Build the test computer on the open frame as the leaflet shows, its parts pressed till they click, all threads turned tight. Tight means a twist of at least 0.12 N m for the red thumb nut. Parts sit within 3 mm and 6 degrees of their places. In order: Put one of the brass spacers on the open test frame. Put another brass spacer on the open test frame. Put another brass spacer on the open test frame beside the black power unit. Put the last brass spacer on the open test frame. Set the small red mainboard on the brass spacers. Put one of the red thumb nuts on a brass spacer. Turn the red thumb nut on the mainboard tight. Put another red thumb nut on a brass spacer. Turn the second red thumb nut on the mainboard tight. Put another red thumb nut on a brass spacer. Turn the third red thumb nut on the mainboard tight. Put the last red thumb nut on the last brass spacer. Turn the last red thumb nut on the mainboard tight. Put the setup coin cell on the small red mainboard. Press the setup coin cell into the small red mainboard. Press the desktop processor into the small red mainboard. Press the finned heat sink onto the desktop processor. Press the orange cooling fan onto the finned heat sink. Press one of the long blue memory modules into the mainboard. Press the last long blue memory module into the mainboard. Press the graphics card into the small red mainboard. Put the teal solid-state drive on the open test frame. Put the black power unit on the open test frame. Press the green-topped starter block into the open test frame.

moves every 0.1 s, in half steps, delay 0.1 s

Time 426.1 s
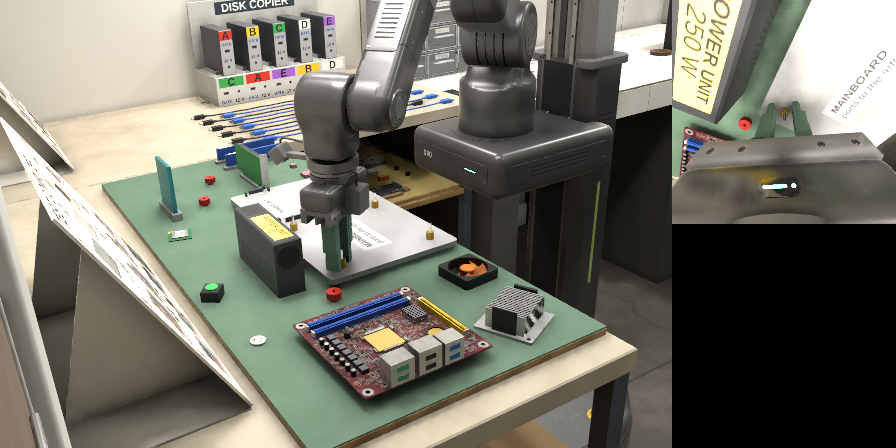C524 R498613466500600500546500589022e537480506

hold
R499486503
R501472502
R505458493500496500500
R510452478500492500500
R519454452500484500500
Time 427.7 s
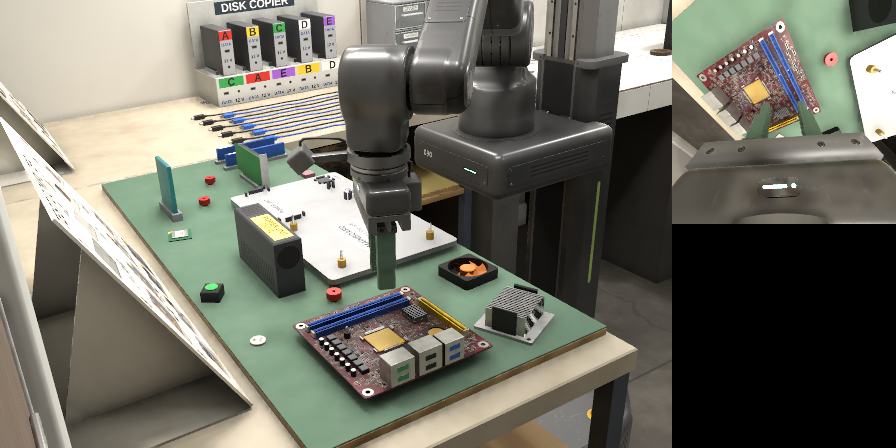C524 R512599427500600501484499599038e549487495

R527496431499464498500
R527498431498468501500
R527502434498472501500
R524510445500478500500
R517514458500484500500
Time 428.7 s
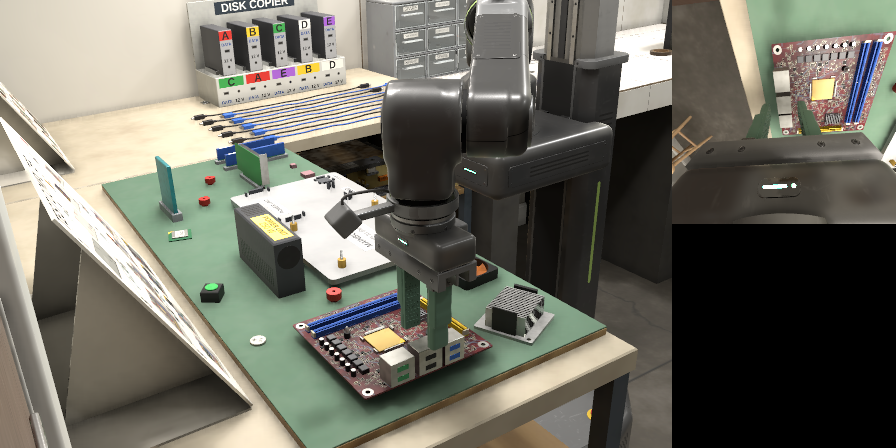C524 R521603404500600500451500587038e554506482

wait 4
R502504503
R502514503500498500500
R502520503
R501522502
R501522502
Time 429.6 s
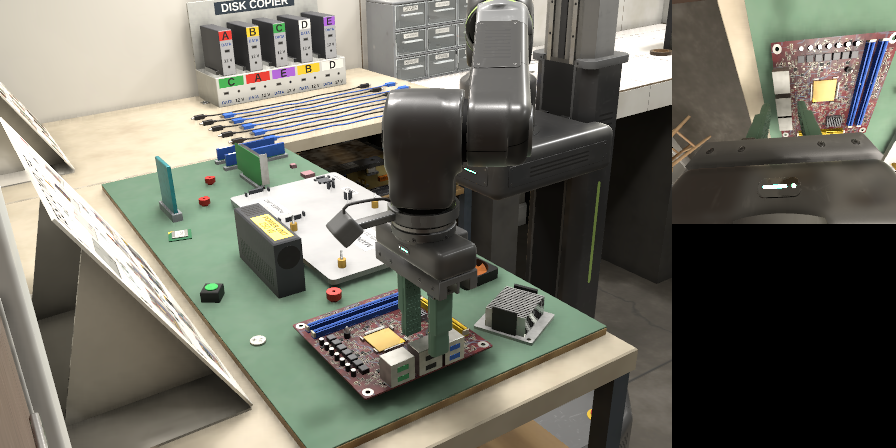C524 R521606404500600500450500587038e554507481

R501522502
R499514503
R499506503
R501502502
hold
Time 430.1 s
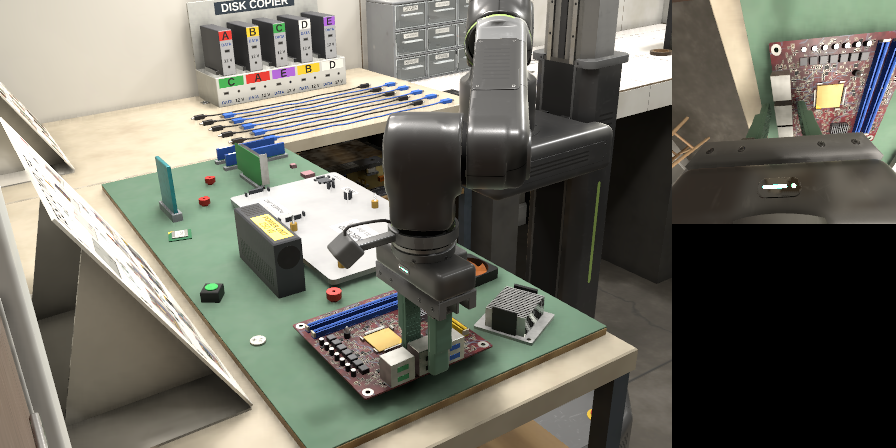C524 R521611404500600500450500587038e554510480

hold
R500496504500500500462
hold
hold
R501498502
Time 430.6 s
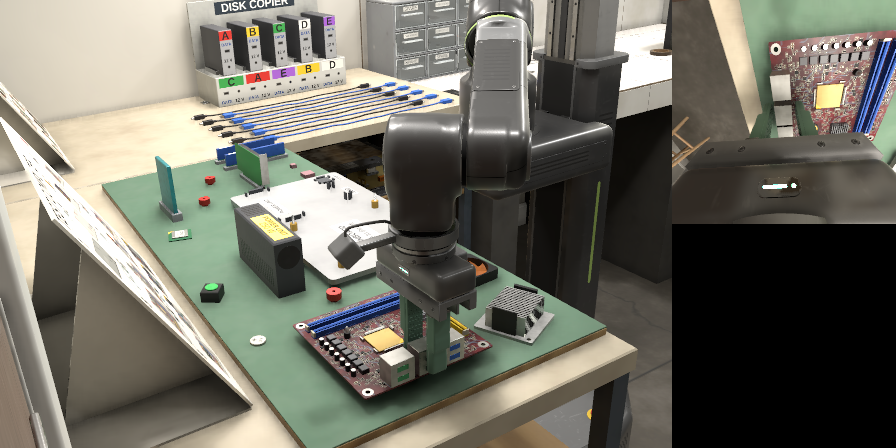C524 R521611404500600500450500587022e554510480

hold
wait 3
R501486502
R499472503
R499444510
R498422517
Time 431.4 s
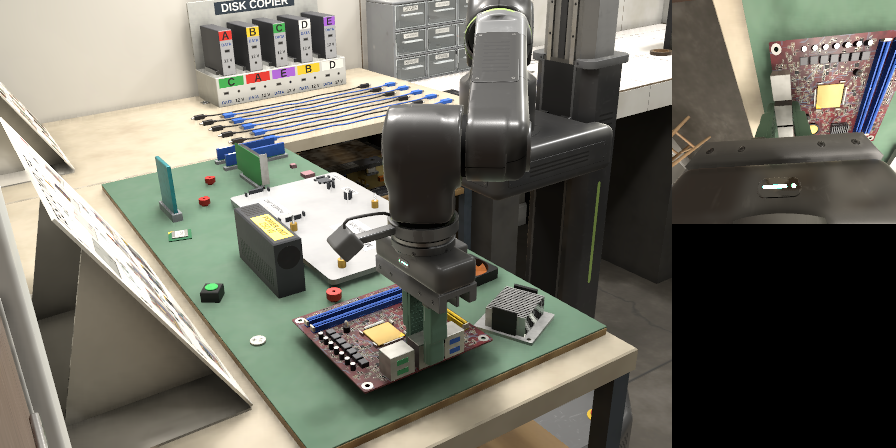C524 R521608404501600500450500587021e554508480

R498416533
R496424553
R494440575
R493460589
R493480601
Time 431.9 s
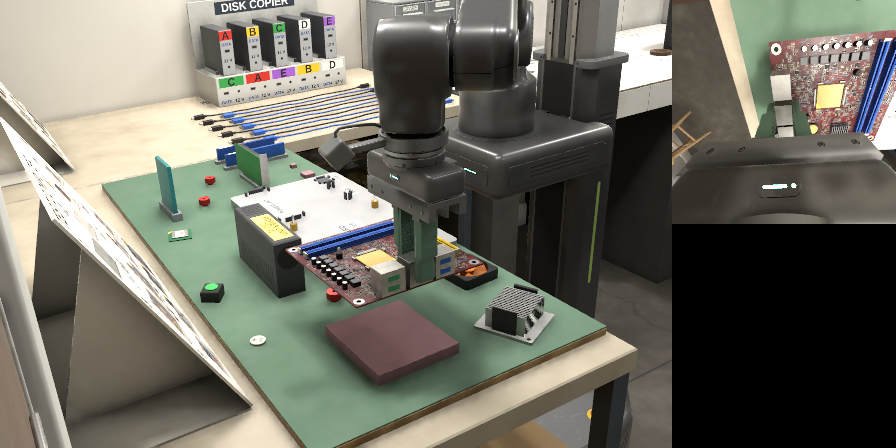C524 R520589417501600499450501587021e554490491

R492492606
R490498607
R490498607
R491498609
R493498608
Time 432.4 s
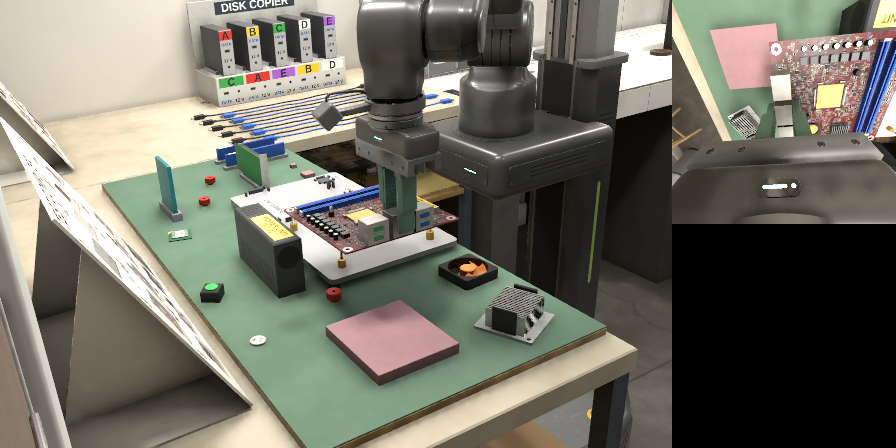C524 R517588445501600499450501587021e554473507

R492502606
R491510602
R492526587
R494540570
R496544546
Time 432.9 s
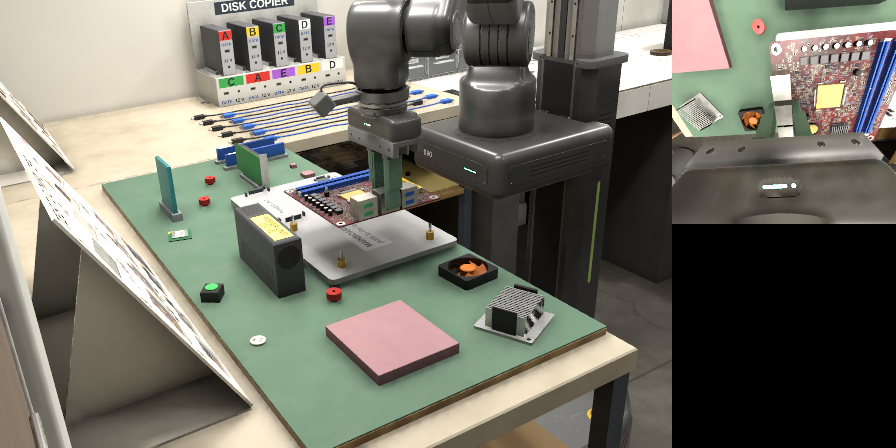C524 R515593471501600499450501586021e552464520

R499542526
R500530512
R500518504
R499506503
R499500503501500502500
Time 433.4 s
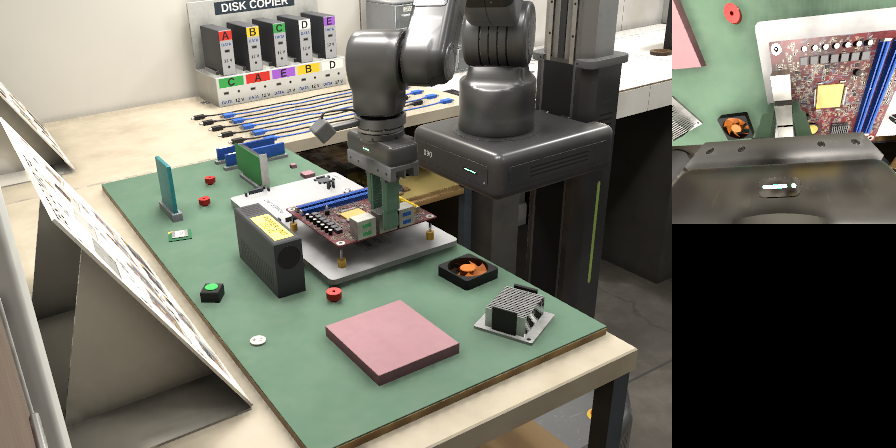C524 R514602476501600500450500587021e549467516

hold
hold
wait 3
R502500503
R503504501
R503510501
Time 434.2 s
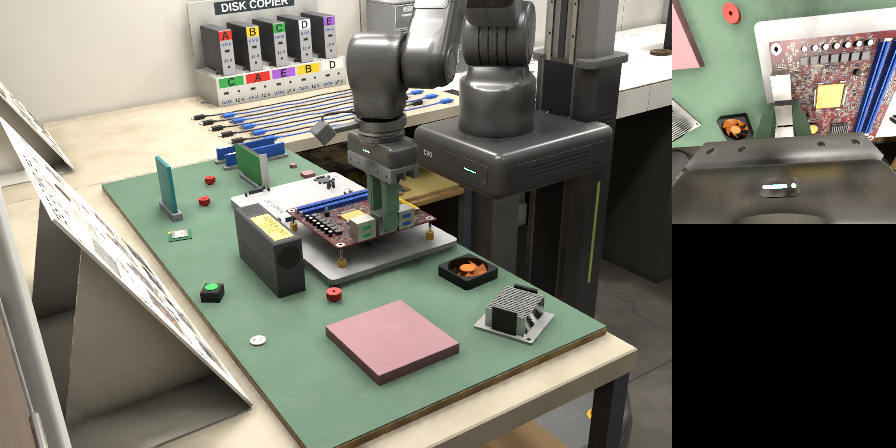C524 R514603476500600500450500587021e549468516

R501514502
R500514504
R499512503
R501508502
R502504503
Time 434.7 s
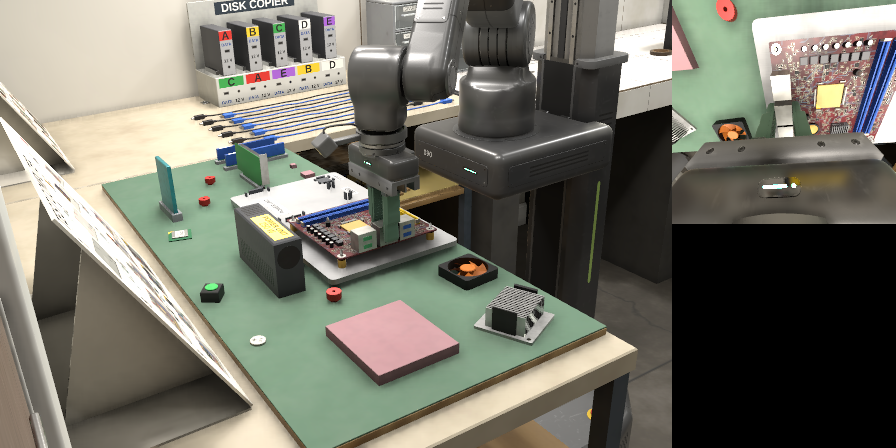C524 R514607476500600500450500587021e548470513

hold
hold
R499498503
hold
R499500503500500500515
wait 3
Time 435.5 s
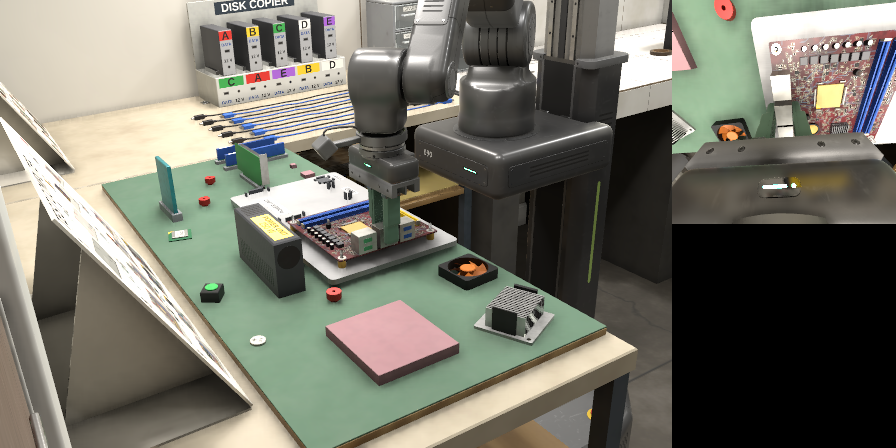C524 R515608476500600500450500587021e548471513

R501500502
hold
hold
hold
R501488502
R499474503
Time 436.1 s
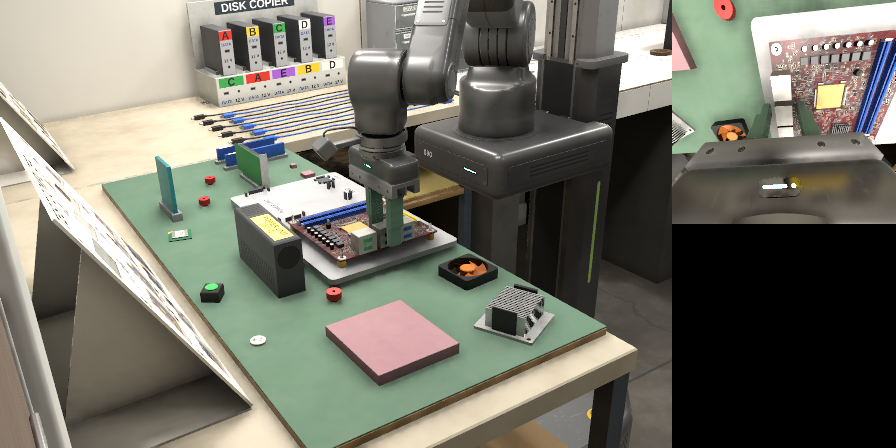C524 R515608476500600500450500587036e548471512

R499460505
R493454508
R478460522
R458470536500498500500
R439484551500496500500
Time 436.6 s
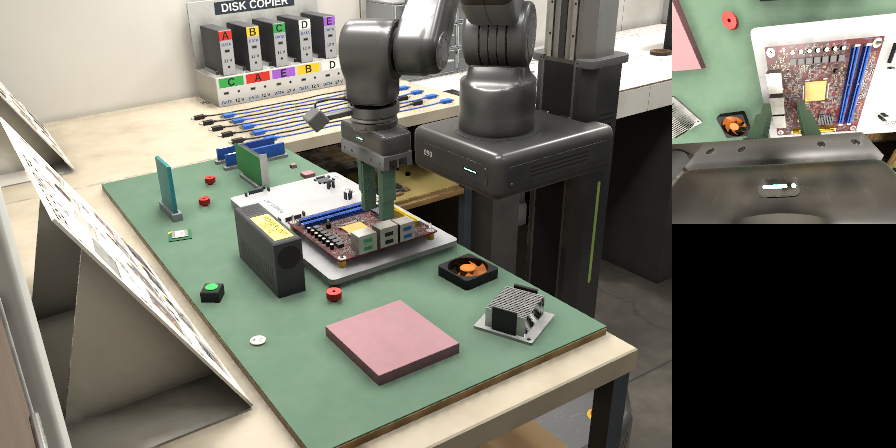C524 R511598479500600500450500586036e549466519

R425494562500496500500
R420504569500494500500
R420508569501494502500
R420508566501494502500
R420508566498494501500
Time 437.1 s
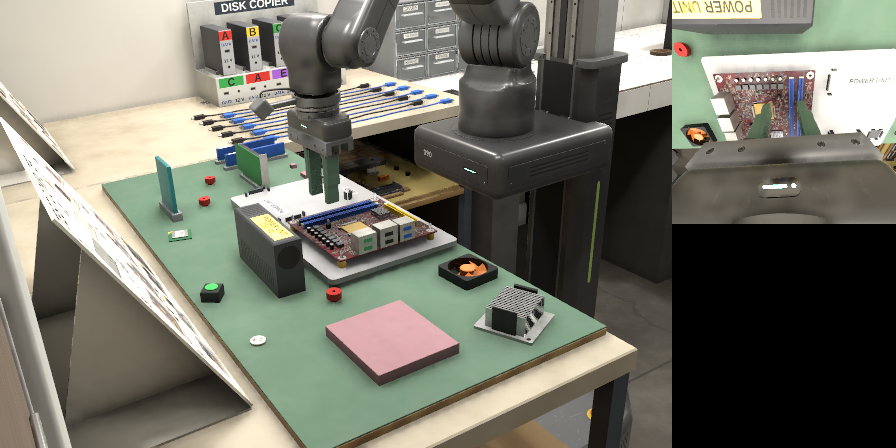C524 R490598495500600500446500584036e538465527

R420508566500494500500
R420508566501492502500
R420508566501492502500
R423510567501494502500
R420510566500494500500
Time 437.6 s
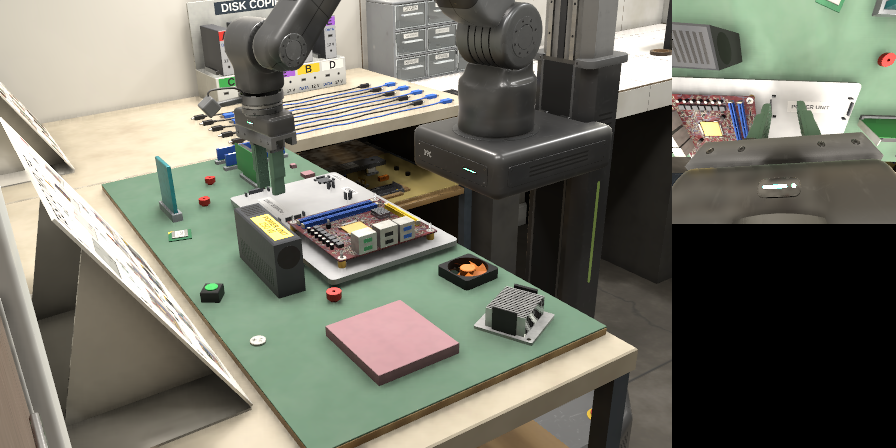C524 R468601513500600500440500580036e523469534

R419508565500494500500
R420508566501494502500
R424510564501494502500
R430512559501496502500
R438514552501496502500
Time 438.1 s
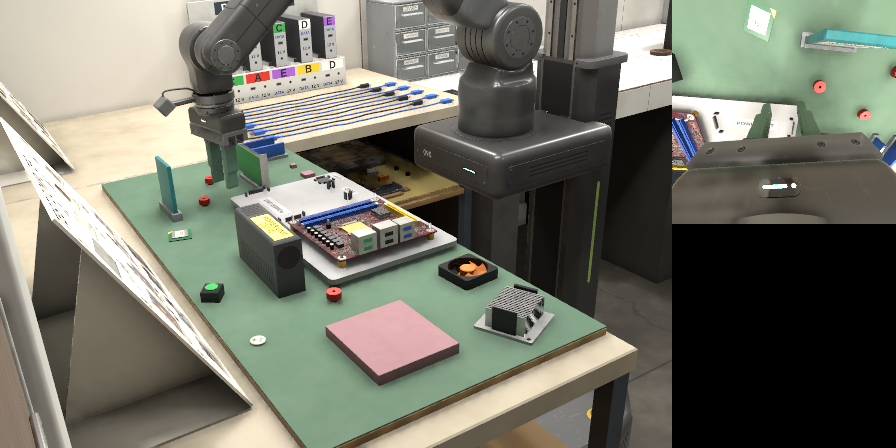C524 R447604531501600500436500577036e509475542

R451518540
R466520529500498500500
R482520517
R492514507
R500508500
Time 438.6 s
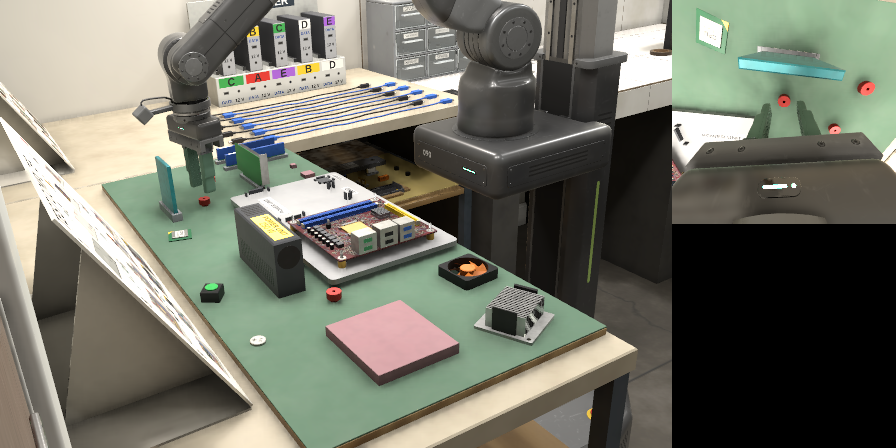C524 R436609539501600500434500575036e499482547

hold
R503498501
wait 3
R503498498
hold
hold
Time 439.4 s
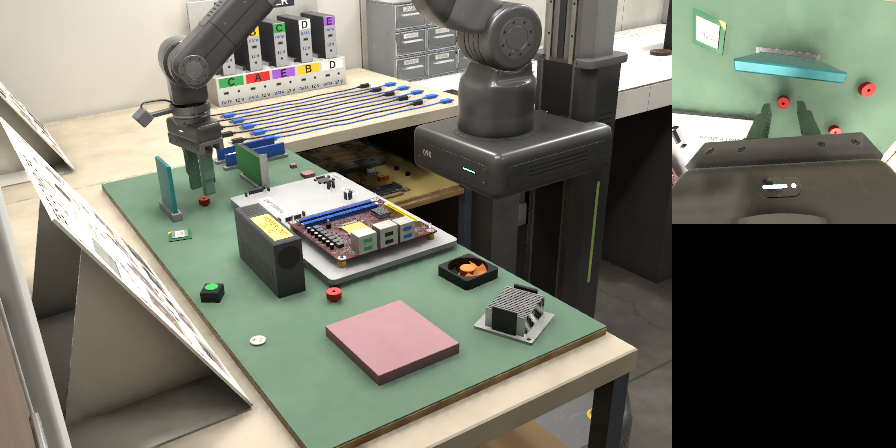C524 R436610539500600500434500575036e499483546

hold
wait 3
R502510499
R502520499
R500520500
R501514502
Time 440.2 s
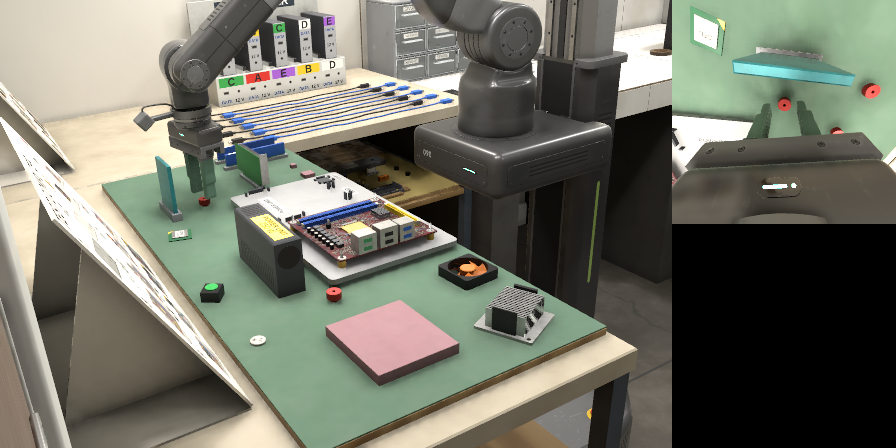C524 R436612539500600500434500575036e498484546

R503510501
R503506501
hold
hold
R502498499498500501464
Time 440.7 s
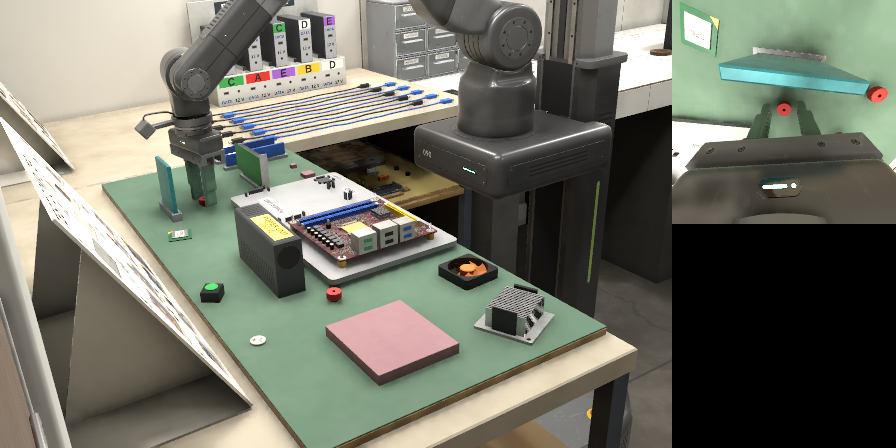C524 R436615539500600500434500575036e497486545

hold
hold
hold
hold
hold
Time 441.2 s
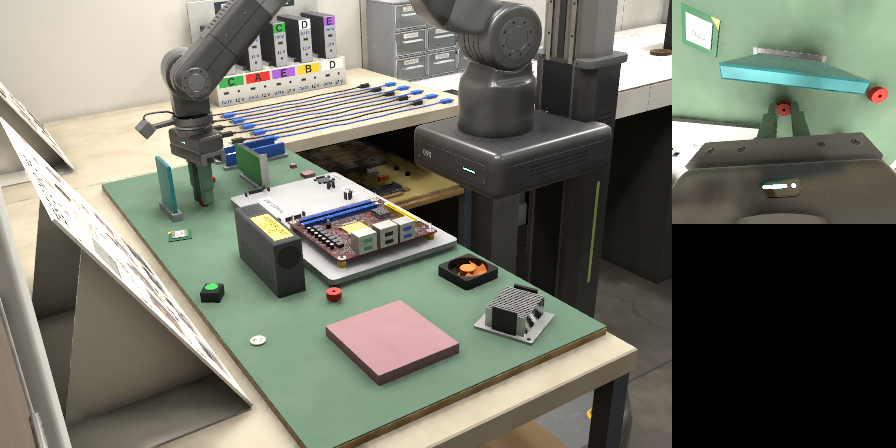C524 R436615539500600499434500575018e497486546

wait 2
R503490501500498500500
R507480496500496500500
R521470484500486500500
R537468467500470500500
R550470455501454502500
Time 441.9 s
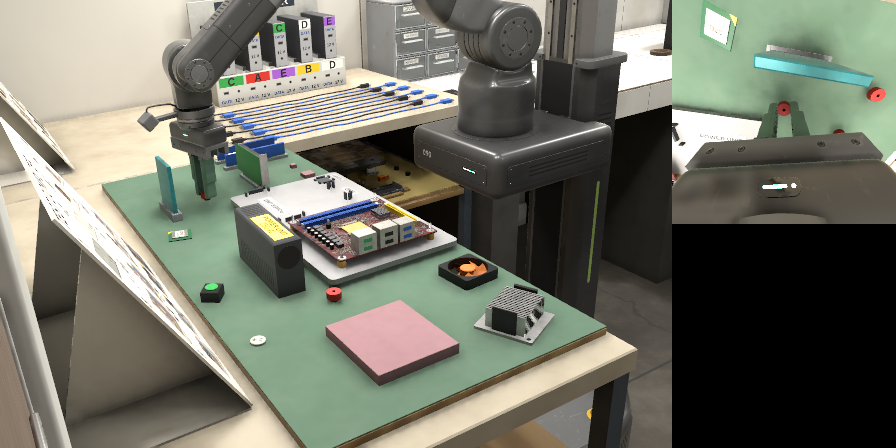C524 R439610537500600499428500570017e499483545

R560474447500442500500
R560478447500434500500
R555484450500434500500
R552486454500434500500
R552486454499434498500
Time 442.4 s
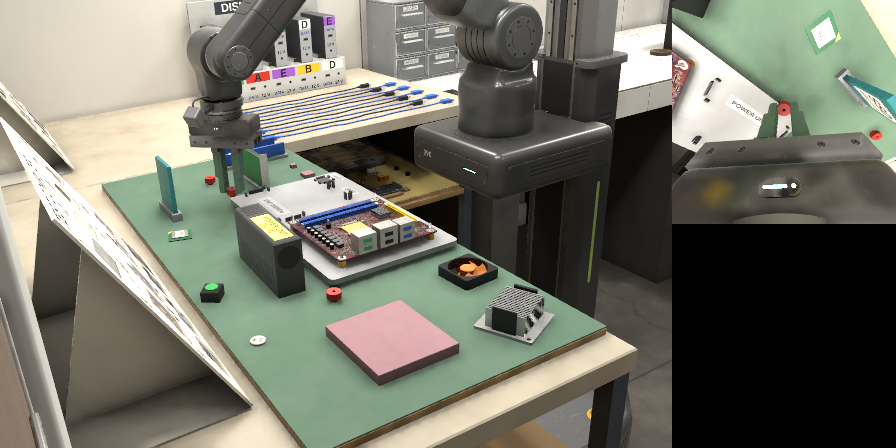C524 R453605523500600500402500520017e511475539

R553486456499434498500
R553486456500434500500
R552486454500434500500
R554488453500436500500
R554490453500440500500
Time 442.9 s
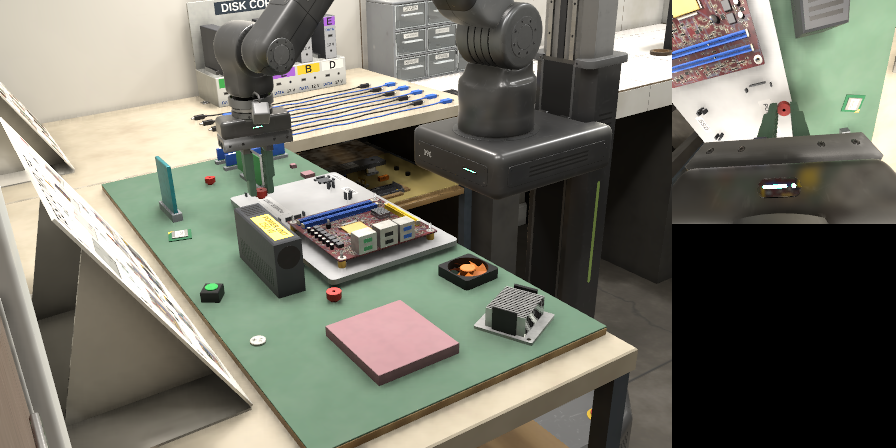C524 R468601510500600500409500458017e520471533

R550494455500448500500
R543500462499460498500
R534506471499472498500
R522512483498484501500
R510512494498494501500
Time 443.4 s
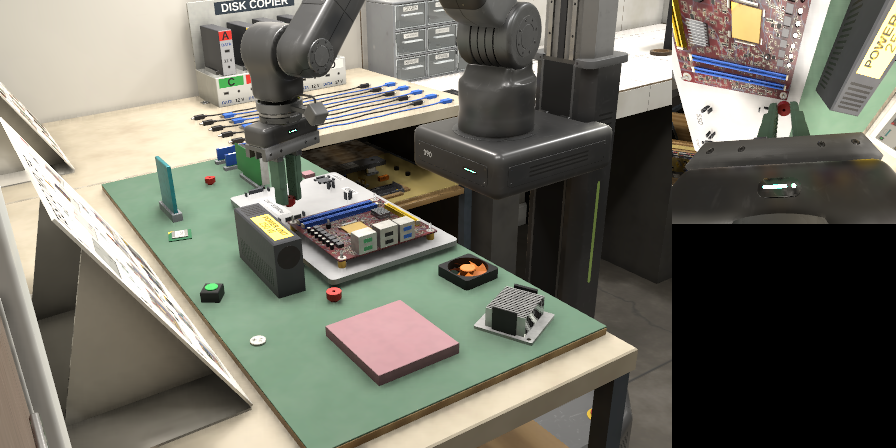C524 R479601500500600500432500426017e528469528

R503508501
hold
hold
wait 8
R499502503
R499508503
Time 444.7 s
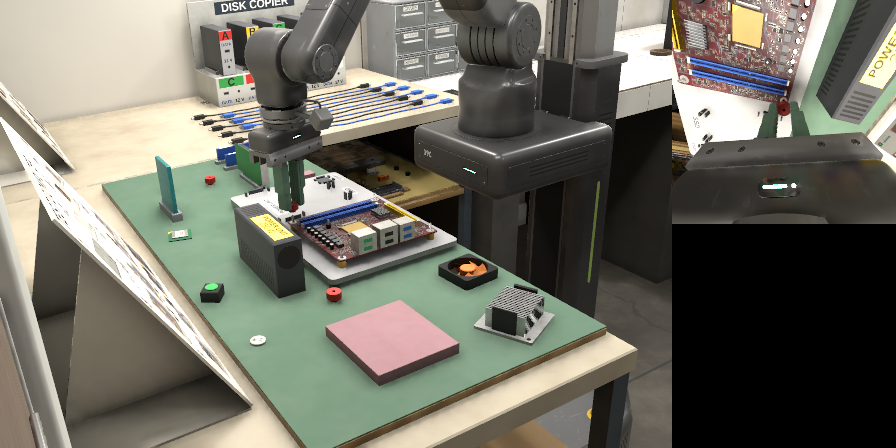C524 R479603499500600500433500426017e528470527

R501510502
R501510502
R501510502
R501510502
R501508502
